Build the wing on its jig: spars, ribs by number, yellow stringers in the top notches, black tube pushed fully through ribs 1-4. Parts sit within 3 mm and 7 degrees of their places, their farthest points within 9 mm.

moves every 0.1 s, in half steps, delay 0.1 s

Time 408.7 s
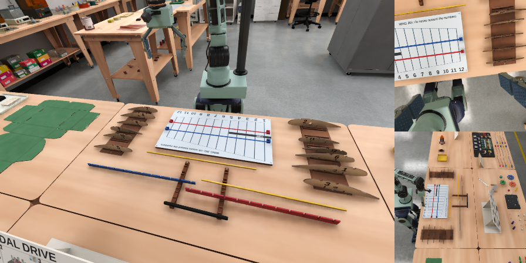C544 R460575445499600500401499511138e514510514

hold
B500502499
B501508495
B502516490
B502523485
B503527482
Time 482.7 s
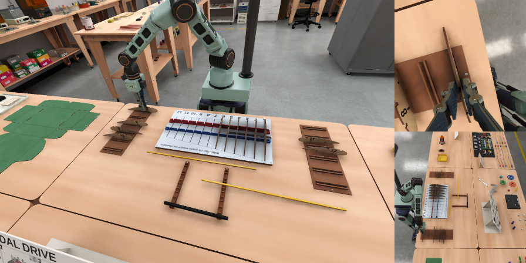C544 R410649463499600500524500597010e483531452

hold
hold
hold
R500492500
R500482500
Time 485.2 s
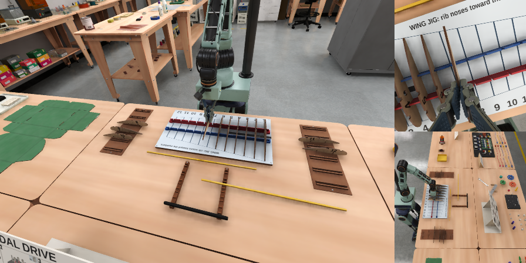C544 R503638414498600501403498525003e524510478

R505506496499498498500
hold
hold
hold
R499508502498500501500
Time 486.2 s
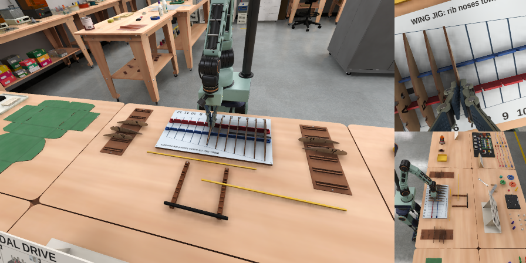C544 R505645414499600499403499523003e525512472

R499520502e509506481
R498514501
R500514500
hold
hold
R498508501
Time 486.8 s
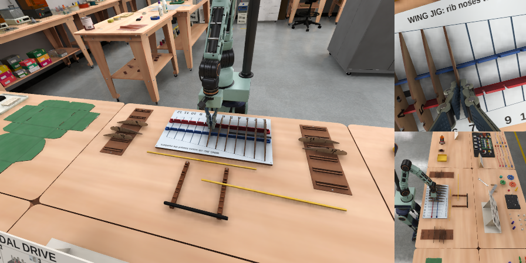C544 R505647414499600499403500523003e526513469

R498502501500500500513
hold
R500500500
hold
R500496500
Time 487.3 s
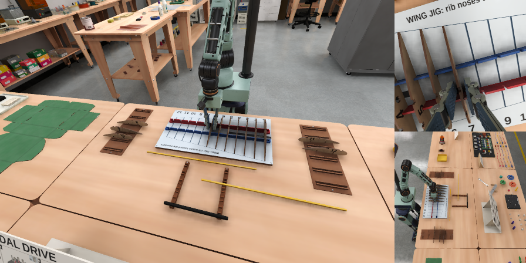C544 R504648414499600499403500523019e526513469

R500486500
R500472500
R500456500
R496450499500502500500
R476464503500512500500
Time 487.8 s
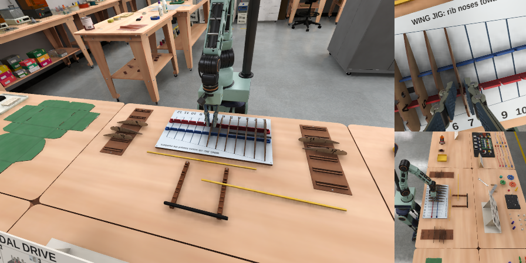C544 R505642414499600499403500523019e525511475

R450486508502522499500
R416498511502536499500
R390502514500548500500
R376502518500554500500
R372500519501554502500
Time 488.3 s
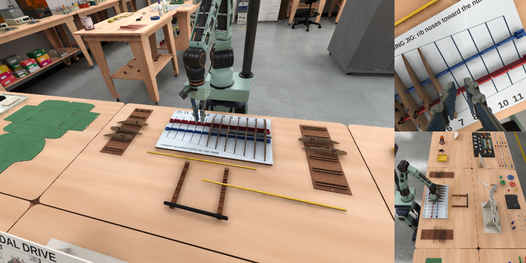C544 R487637416500600500412500548019e522511475

R371500520501556502500
R369500520501556502500
R367502521501556502500
R368502518499556502500e454534434
R370500518499556502500
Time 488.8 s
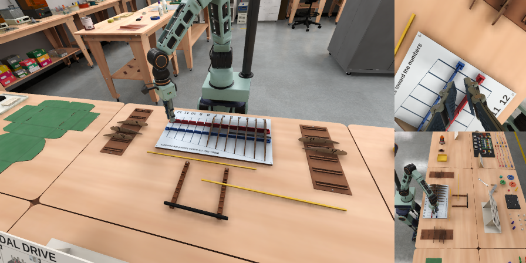C544 R452637422500600500448500585019e513517460

R371500520501556502500
R369502520501558502500
R372502519499556502500
R381500519499550502500
R397500517499544502500
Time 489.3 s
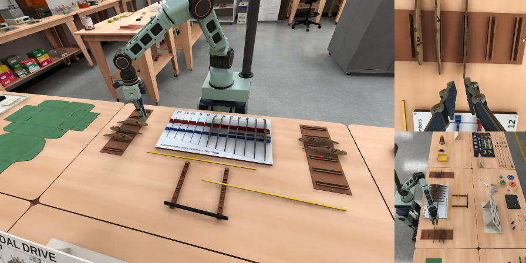C544 R417637427500600500499500600019e494530445

R428502510501532502500
R462502504501516502500
R486500502499506502500
hold
hold
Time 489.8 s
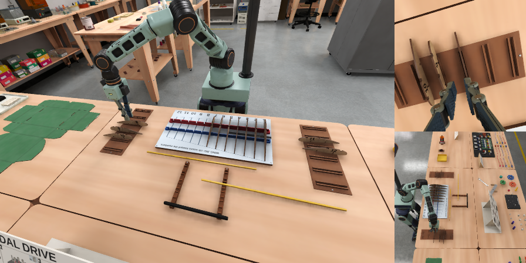C544 R400637430500600500524500597019e482539442

hold
R506508513500500500494
R509520524
R508540521
R505554509e492518486
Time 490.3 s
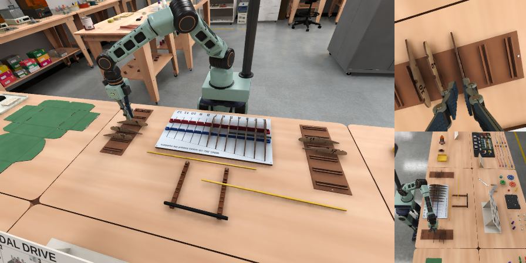C544 R401639433499600500524500597013e483538442

R501548502
R500530500500498500487
R501512502
hold
hold
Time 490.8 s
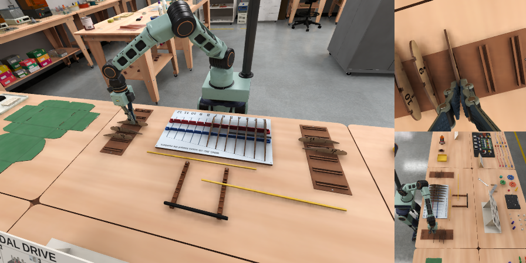C544 R402649434499600500523500597003e481541440

hold
R502488499
R506470498500498500500
R526444495500488500500
R549430490500476500500
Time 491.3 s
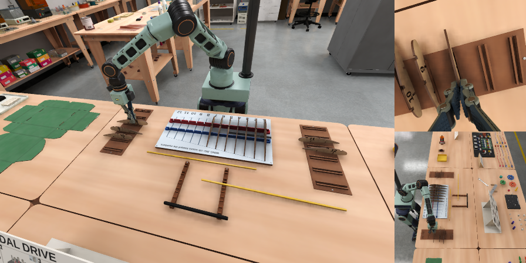C544 R402646434499600500522500597003e482539441

R581446484502460499500
R606474479502448499500
R620492477502444499500
R625498478502440499500
R623498478501440498500
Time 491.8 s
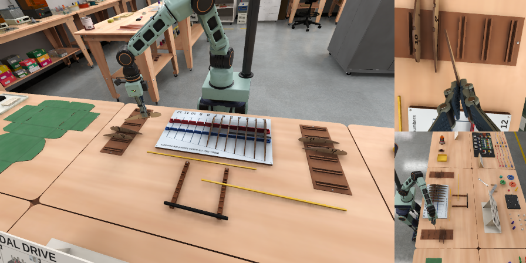C544 R425635429498600500484500599003e501524450

R622500476501440498500
R622500476501442498500
R622500476501442498500
R623500478501440498500
R623500478499440498500
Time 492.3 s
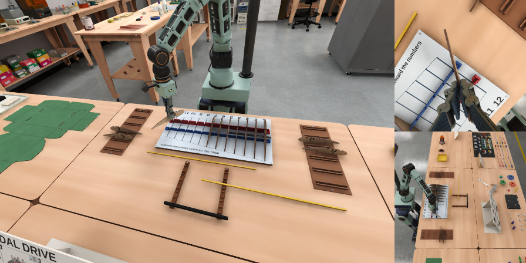C544 R458635423498600500434499575003e516514466

R621502479499442498500
R616508478501444498500
R595514482501454498500
R571518486499466498500
R540514493499482498500
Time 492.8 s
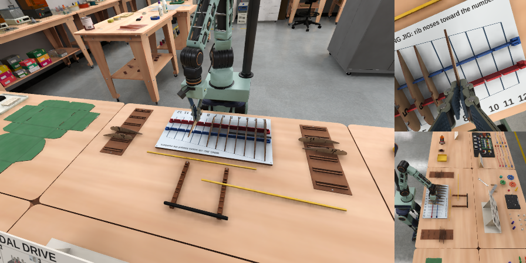C544 R489637417498600500405498532003e522511476

R514508498499494498500
R502504499
hold
hold
R500510500
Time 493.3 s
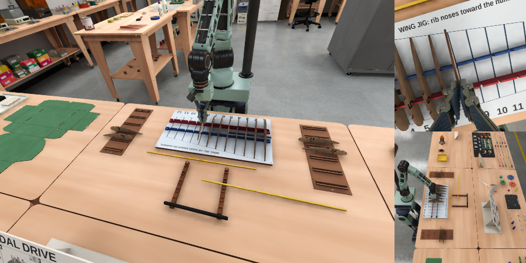C544 R495639416499600500403499523003e522511475

R498520501
R498528501
R500532500
R500530500
R500524500
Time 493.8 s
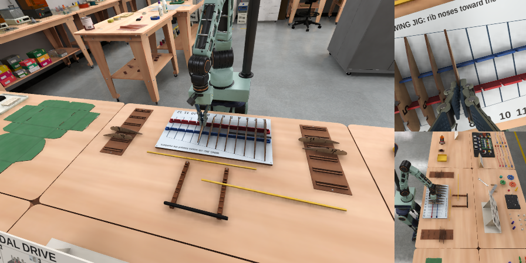C544 R494645416500600500403499523003e522512471

R500518500e507506481
R500514500
R500514500
hold
hold
R500508500
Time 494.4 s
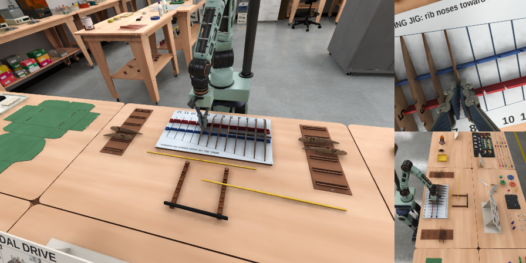C544 R495647416500600500403500523003e523513468

R500502500502500501513
hold
R500500500500500500500
hold
R500496500
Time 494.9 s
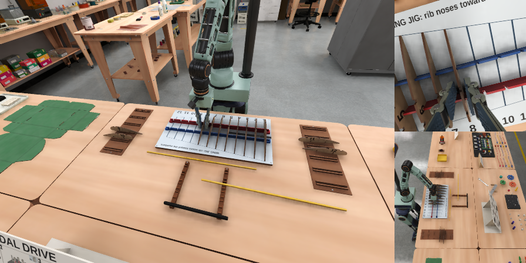C544 R495648416499600500403499523019e524513467

R500486500
R500474500
R500458500
R496452499500498500500
R477466500500490500500
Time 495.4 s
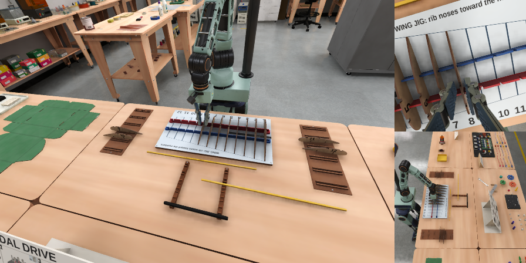C544 R494641416499600500403499523019e523511473

R453488503500480500500
R420498504502464499500
R394500507500452500500
R376502508500446500500
R370502510500444500500
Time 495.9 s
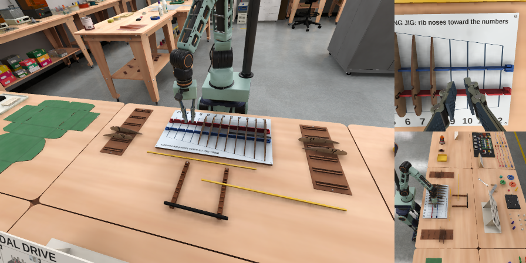C544 R475637417500600500400500493019e519512471

R371502507500444500500
R372500509499442502500
R370500510499442502500
R372500509499442502500
R371502507499442502500e427540469
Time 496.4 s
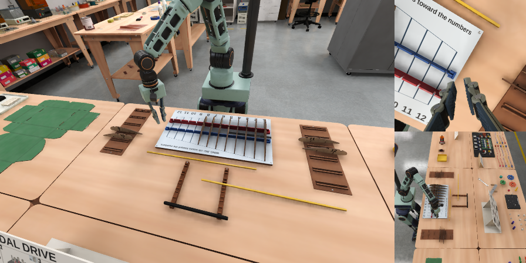C544 R440637420500600500417500444019e504519459

R371502507499444502500
R371502507501442502500
R370500510499442502500
R382500508499448502500
R400500507499456502500
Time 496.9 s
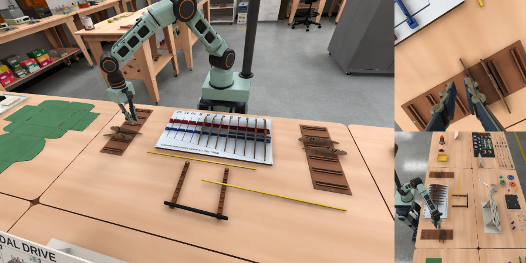C544 R405637423500600500457500410019e481531453

R430500503499468502500
R461500503499482502500
R485500500
hold
hold
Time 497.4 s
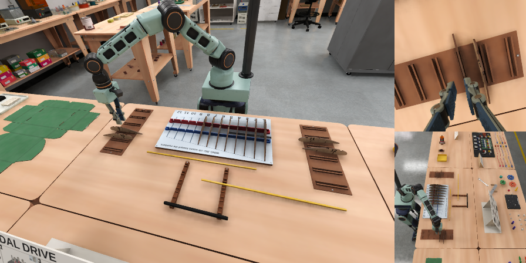C544 R392637424499600500476500403019e469540454

R500500500
R499500498500500500494
R497508490500498500500
R497522482
R498542486
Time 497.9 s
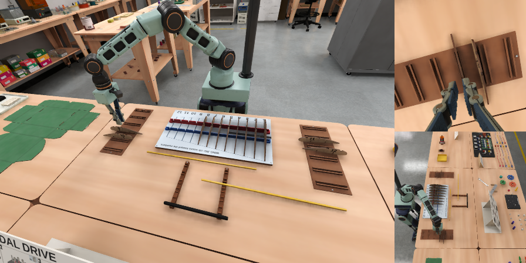C544 R391639422499600500477500403013e469541453

R500554494e491522482
R500546500
R502528499500500500487
R500512500
R500504500
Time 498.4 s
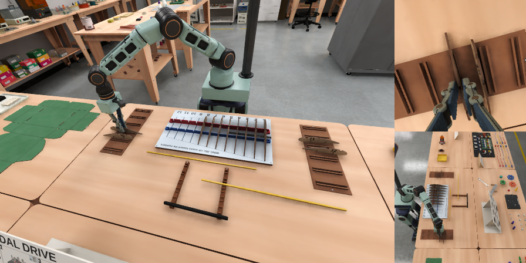C544 R391649421500600500477500403009e467545450

hold
hold
hold
R500498500
R500486500
R506468500500502500500
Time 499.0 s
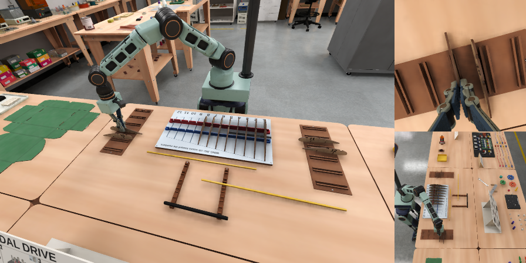C544 R391649421499600500477500403003e467545450

R525444499500512500500
R549432499500524500500
R582448498502540499500
R609474496501552498500
R620492498501558498500
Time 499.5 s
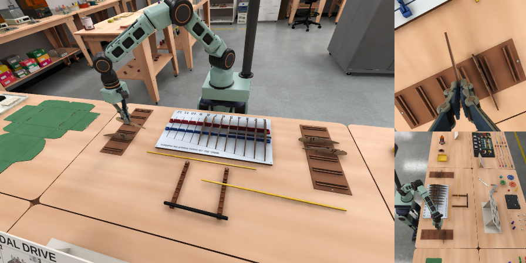C544 R405636420499600500455499411003e478534452

R624498498501560498500
R622500499501558498500
R622500497499558498500e582460519
R622500499500560500500
R626500498502562499500
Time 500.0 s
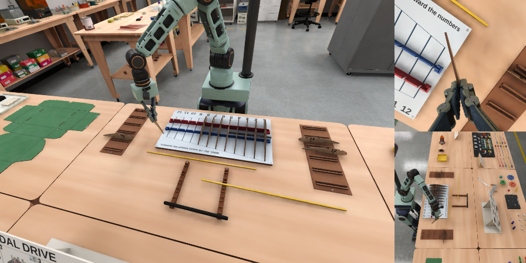C544 R438636420499600499415498448003e501521457

R622498497501560498500
R622500497501560498500
R622504499501560498500
R616508499499558498500
R597514498499548498500
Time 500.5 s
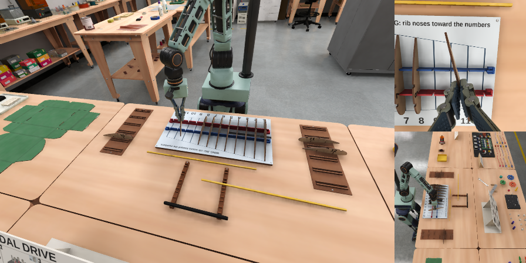C544 R471636419498600500400498501003e518513469

R570516499501536498500
R539514499501520498500
R515508500499508498500
hold
R500500500
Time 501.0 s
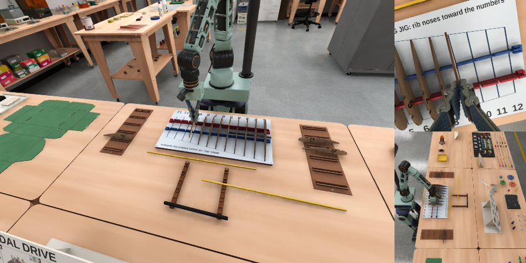C544 R485640419499600500403499523003e521511473

hold
hold
R499510498
R500520500501502502500
R500530500
R500532500
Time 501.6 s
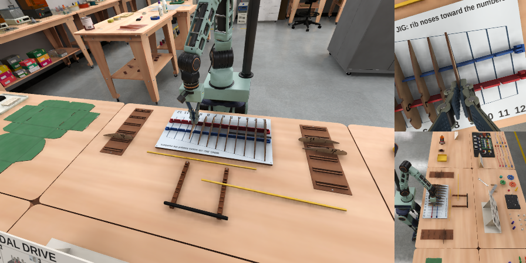C544 R485642418499600500403499524003e521512471

R498530501
R500524500
R500520500
R500514500
R500516500
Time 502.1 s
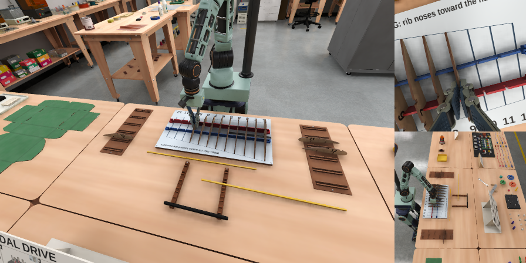C544 R485648418499600500403499524003e521514466

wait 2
R500508500
R500502500502500499513
hold
R500500500
hold
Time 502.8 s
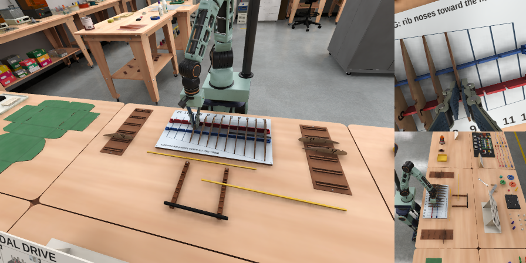C544 R485648418499600501403499524013e521514465

R500496500
R500488500
R500474500
R500458500
R496450499500502500500
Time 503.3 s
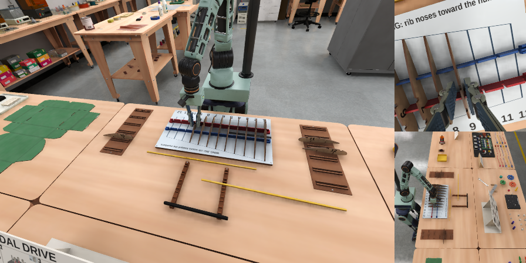C544 R485645419499600501403499524019e521513468

R481464497500510500500
R457486493500520500500
R424500488500534500500
R398502485500546500500
R386500484500552500500
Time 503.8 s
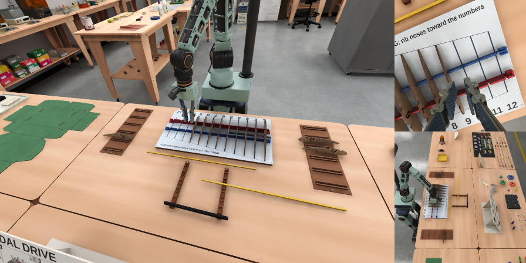C544 R475638417499600500408499538019e520513469

R379500484498556501500e468536422
R377502483498556501500
R379502482499556502500
R375500483499558502500
R377500485499556502500
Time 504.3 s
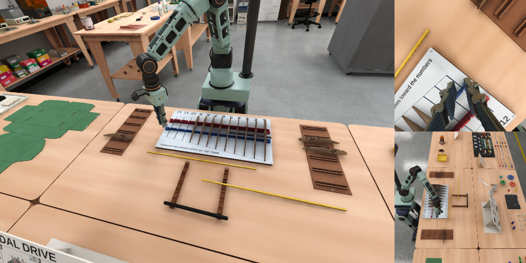C544 R443638413500600501438499579019e509523449

R377502485498556501500
R377502483498556501500
R379502484499556502500
R381500483499556502500
R390500485499550502500
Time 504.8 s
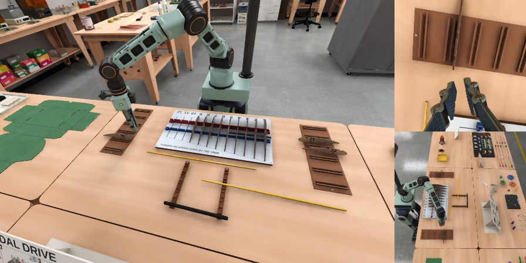C544 R410638409500600501487499599019e489541435

R405500487499542502500
R435500489499530502500
R465500493499516502500
R486498496499506502500
R496498499
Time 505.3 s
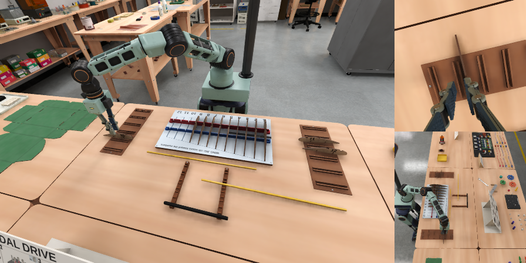C544 R389638406500600501521499598019e471557435

R500500500498500501500
hold
R501502502500500500494
R506508513
R508520523
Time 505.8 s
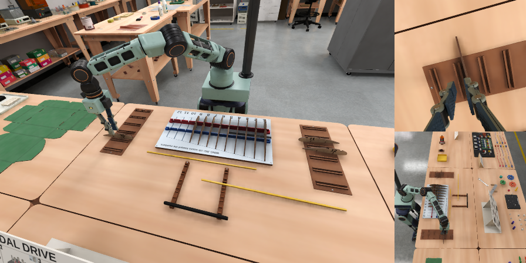C544 R388638406499600500522500598019e471557435

R508540521e512500490
R505554509
R501548504
R501530502501500502487
R501514502
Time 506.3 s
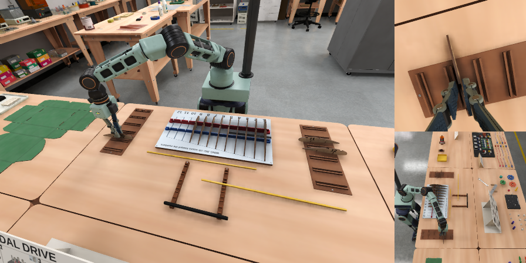C544 R390648410499600500522500598013e472558433

hold
hold
R500498500
R500486500
R504468501500498500500
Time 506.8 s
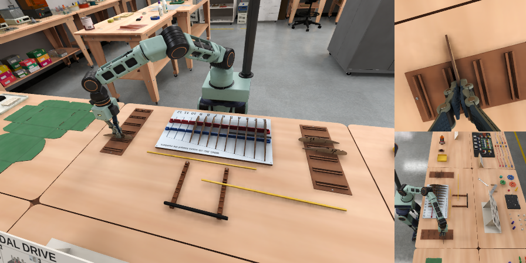C544 R390650410499600500522500598003e472558432

R523444502500488500500
R545432506500476500500
R574446511502462499500
R597474512501450498500
R610492513501442498500
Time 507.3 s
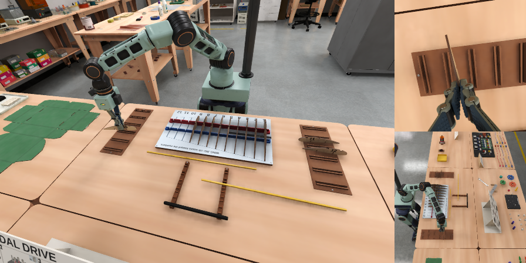C544 R399637411498600500505500600003e482545435

R613496516502440499500e578434528
R614498516502440499500
R614500516502440499500
R612500514501442498500
R612500514503442497500
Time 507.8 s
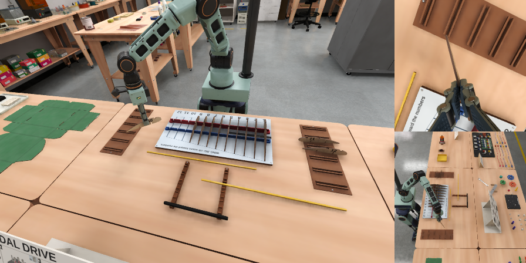C544 R429636415498600499451500587003e503526445

R612500514504442499500
R610500515502442499500
R608502515501442498500
R606508514501444498500
R587514513501454498500
